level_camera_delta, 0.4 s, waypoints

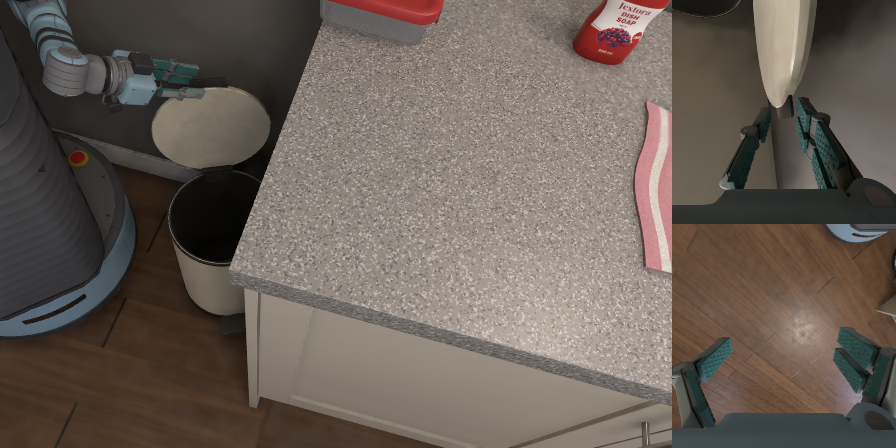R -671 706 5, 0 100 0, 85 0 52, 120. L -176 812 746, 73 51 46, -47 -12 88, 34. Camera 1432, 11 87 49, 99 -13 0

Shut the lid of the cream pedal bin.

R500500500500500500501 L511504436506527526504
